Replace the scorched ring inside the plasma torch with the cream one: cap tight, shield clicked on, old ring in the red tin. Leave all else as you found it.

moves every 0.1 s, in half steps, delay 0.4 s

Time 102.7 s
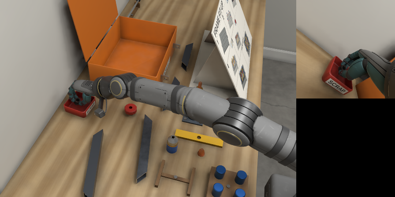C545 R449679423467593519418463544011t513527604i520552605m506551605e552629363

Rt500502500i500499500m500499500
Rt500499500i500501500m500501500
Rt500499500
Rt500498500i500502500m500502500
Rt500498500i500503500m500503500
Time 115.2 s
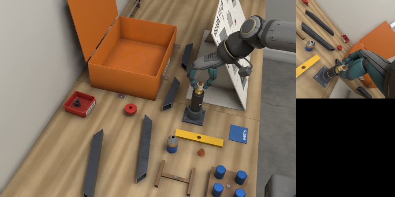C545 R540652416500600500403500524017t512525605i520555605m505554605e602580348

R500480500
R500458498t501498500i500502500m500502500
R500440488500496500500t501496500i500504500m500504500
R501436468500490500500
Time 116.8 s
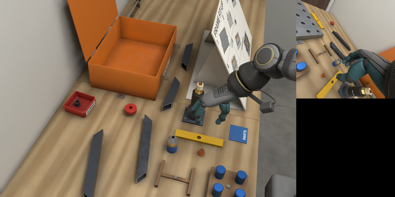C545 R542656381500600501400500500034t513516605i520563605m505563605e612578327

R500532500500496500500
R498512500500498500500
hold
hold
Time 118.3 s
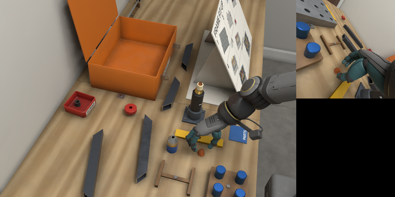C545 R542678381500600500400500492029t513519605i520561605m505561605e604578342

hold
Rt500500501m500498501
Rt500503500i500496500m500496500
Rt500504500m500495500
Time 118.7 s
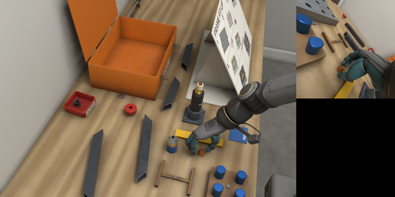C545 R542682381500600500400500492024t513522604i520559605m505559605e602579344

Rt500505500i500495500m500495500
Ri500496500m500495500
Rt500503500i500496500m500495500
Rt500504500i500495500m500495500
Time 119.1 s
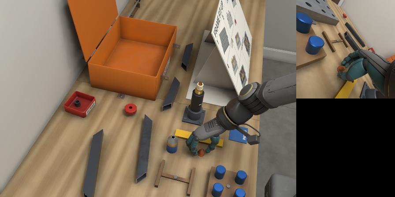C545 R542682381500600500400500492019t513523604i520556605m505555605e602579344

Rt500504500i500495500m500495500
Rt500499500i500501500m500497500
Rt500504498i499499499m500499499
Rt501509497i499497499m500498498
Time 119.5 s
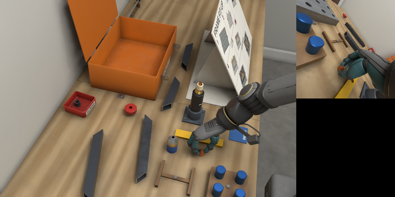C545 R542682381500600500400500492011t513527605i520552605m505550605e602579344

Ri499496499
R498498500
R498484500m500497499
R498466500500502500500
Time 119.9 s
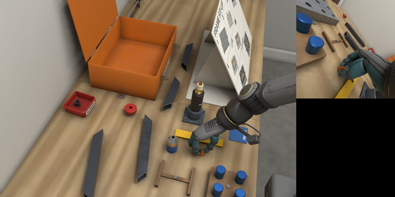C545 R542682381500600500400500492010t513527604i520551605m506549605e602579344

R500440502500506500500t500507498
R500418500500510500500
R500396502500514500500
R498382502500514500500
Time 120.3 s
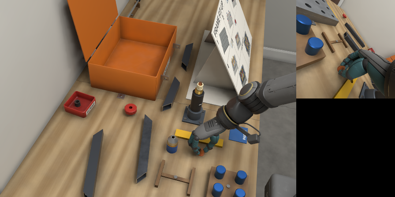C545 R542679381500600500400500493009t513528604i520551606m506549605e603578342

R498378512500516500500
R497382528498516500500t501508498i499495498m499496498e511506462
R496402558498516500500t501509497i499494498m499495498
R495426586498516500500t501510497
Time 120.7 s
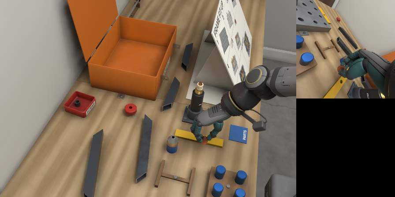C545 R542661382500600501400500500009t513528604i520551606m506549605e611578331

R492458610500516500500
R492480620500518500500
R492496614500516500500
R493504598502514500500
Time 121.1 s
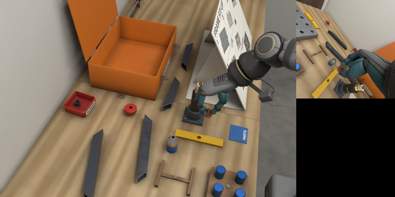C545 R541642390500600500401500510008t513528604i520551605m505548605e611578328

R496514568502510500500
R497522540502508500500
R499518518
R498510506
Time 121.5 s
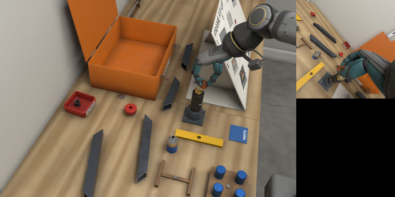C545 R540640411500600499402500520008t513528604i520551605m505547605e605578343

hold
hold
hold
hold
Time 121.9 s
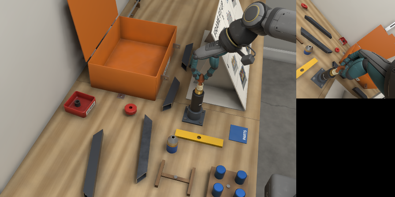C545 R540643416500600500403500523008t513528604i520551605m505547605e603579346

hold
R500502500
R500506502
R500508502
R500510502
R500510500
R500512500
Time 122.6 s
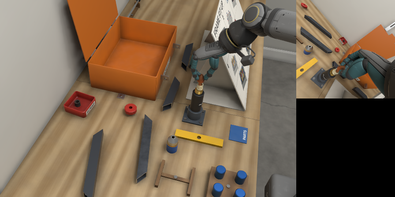C545 R540644416500600500403500523008t513528604i520551605m505547605e603579346

R498512500
R498512500
R498508500
hold
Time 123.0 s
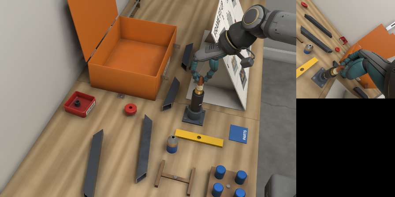C545 R540645416500600500403500524008t513528604i520551605m505547605e603579347

hold
Rt500507498i499495499m500498499
Rt500502500i500498500m500499500
Rt500499500i500501500m500501500
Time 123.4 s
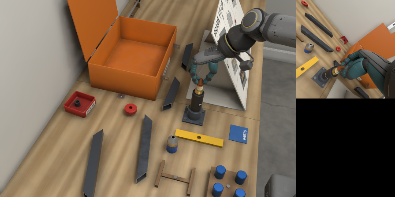C545 R540647416500600500403500523008t513528604i520551605m505547605e603579347

Rt500499500
Rt500498500i500502500m500502500
Rt500498500i500503500m500503500
Rt500494500i500506500m500508500
Rm500512500
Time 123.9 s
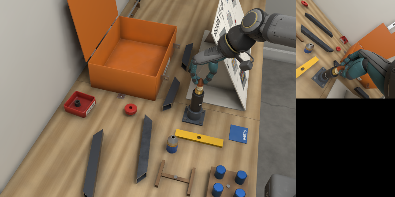C545 R540647416500600500403500523011t513527604i520552606m505548605e603579347

Rm500508500
hold
hold
hold
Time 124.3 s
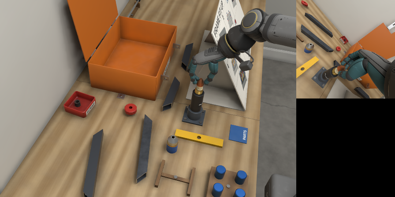C545 R540647416500600500403500523021t512522604i520557606m505555605e603579347

R500496502t500497500i500502500m500502500
R500480502t500492500i500508500m500507500
R498462496t500489500i500511500m500510500
R483460473
R466468443500498500500
R449484416
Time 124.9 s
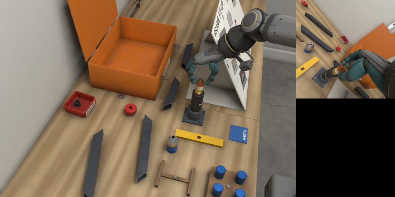C545 R540647416500600500403500523028t512519604i520559606m505560605e603579347

R441494400498496500500
R436508394
R439524398498496500500
R449556416500496500500
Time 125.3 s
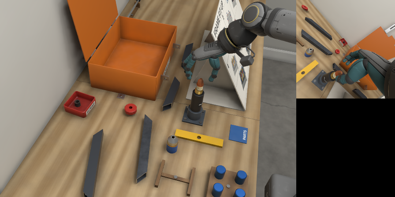C545 R536640410500600500403500523047t512510604i520569606m505569605e605578341

R464584439
R479602467500496500500
R492602486
R498582498
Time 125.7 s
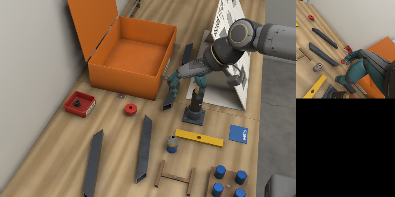C545 R525643391500600500402500521047t512509604i520570606m505569605e606578336

R500560502
R500532502
hold
hold
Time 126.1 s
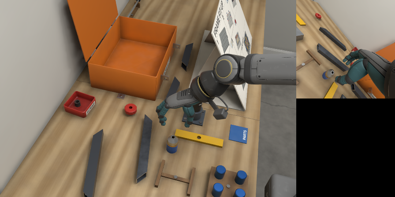C545 R522661385500600500402500519047t512509604i520570606m505569605e602579341

hold
hold
hold
hold
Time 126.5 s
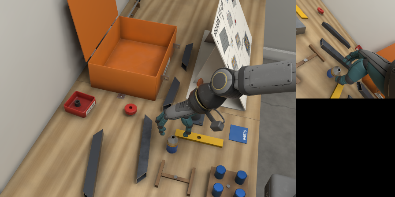C545 R522667385500600500402500519047t512509604i520570606m505569605e601579342

R498516500500498500500t500501500m500499500
R496530500t501506500i500498500m500498500
R496538502t500503500
R498532502t500504500
R500528500t501510499i499495499m500495499
R500526500t500501500i500499500m500499500
R500526502t500498500i500499500m500499500
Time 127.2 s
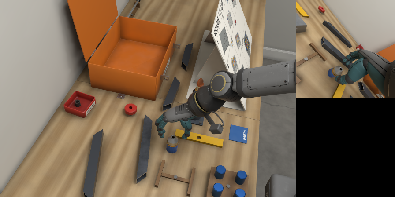C545 R521671385500600500402500518043t513513604i520568606m505568605e599579345

R500522502
R500514500
hold
hold
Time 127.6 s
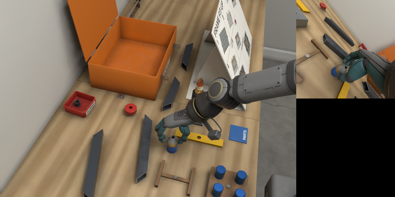C545 R521676385500600500402500518037t513516604i520566605m505566605e597580347

Rt500503500i500497500m500498500
Rt500505500i500495500m500496500
Ri500495500m500496500
Rt500504500i500495500m500496500
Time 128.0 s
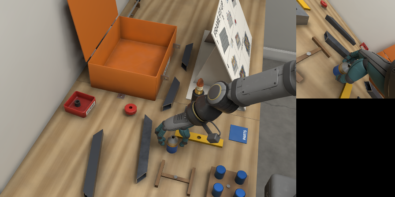C545 R521678385500600500402500518040t513513604i520566605m505566605e597581349

Rt500504500i500495500m500496500
Ri500495500m500496500
Rt500501500i500494500m500496500
Rt500499500i500500499m500496501
Rt500499500m500496500
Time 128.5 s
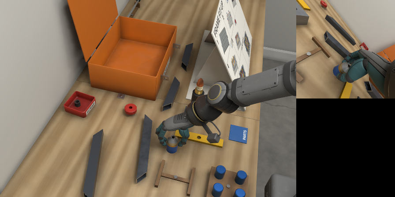C545 R521678385500600500402500518030t513518604i520560605m505561605e597581348

Ri500501500m500495500
Rt501508499i499495500m500498499
Rt501515497i499492499m500496498
R500498502t501511498i499494499m500498499
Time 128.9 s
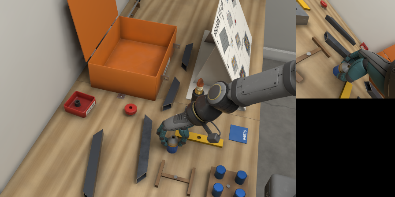C545 R521678385500600500402500518027t512517605i520558605m505557605e597581348

R498488502t501511497i499494498m500496498
R498470502t501512497i499493498m500495498
R498448500500498500500t501513497i499492498
R500428500t501514497
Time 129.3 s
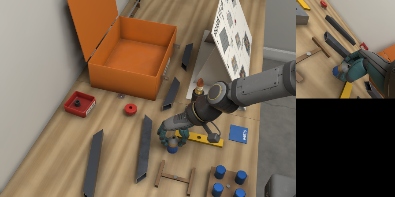C545 R521678385500600500402500518025t513519604i520557606m505556605e597581348

R500408500t501516497i499492498m500494498
R500394502t501518495i499491497m500493497
R502386506t501519495i499490497m500492497
R504386510
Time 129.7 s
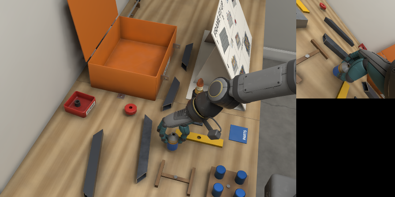C545 R521671385500600500402500518024t513519604i520557605m505556605e600579344

R515394526t502518495
R526406545500498500500
R538430569
R547454584
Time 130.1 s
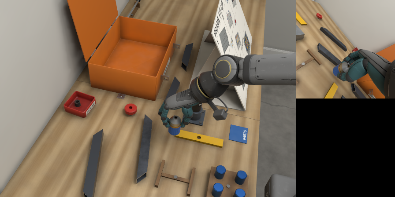C545 R521652385500600500402500517024t512520604i521556605m505556605e605578337

R555478596
R555492598
R551500588
R543504575
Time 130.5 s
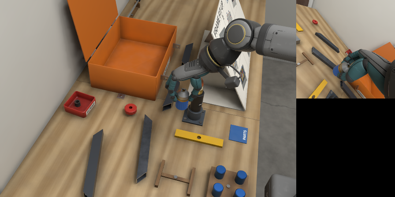C545 R527636394500600500401500517024t512520604i521556605m505556605e606578337

R528514549
R515522528
R506518512
hold
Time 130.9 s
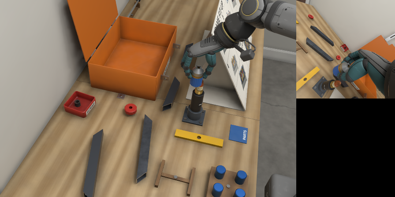C545 R537634411500600500401500516024t512520604i521556605m505556605e604579344

R500502502
hold
hold
hold
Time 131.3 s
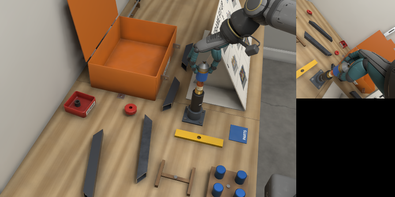C545 R540637416500600500401500516024t512520604i521556605m505556605e603579347

Rt503518495
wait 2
R498502500
R498506500
R498510500
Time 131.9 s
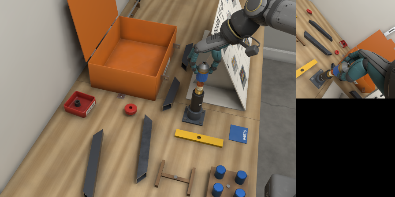C545 R540638416500600500401500517024t513520604i521556605m505556605e603579347

R498512500
R498512500
R498512500
R498510500500498500500
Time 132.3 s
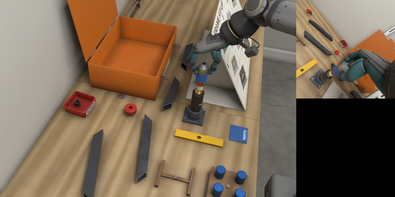C545 R540639416500600500401500517024t513520604i521556605m505556605e603579347

R500510500
R500512500
R500512500
R498512500
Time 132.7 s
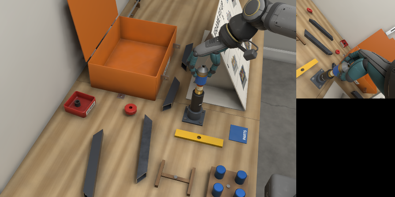C545 R539641416500600500401500516024t513520604i521556605m505556605e603579347

R498512500
R500512500
R500510502
R500510502
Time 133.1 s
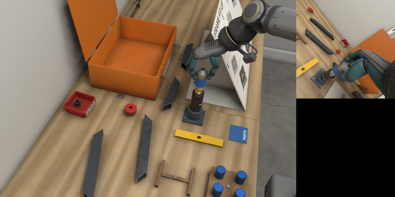C545 R540643416500600500401500516024t513520604i521556605m505556605e602580348

R498512500
R498512500
R498512500
R500512500
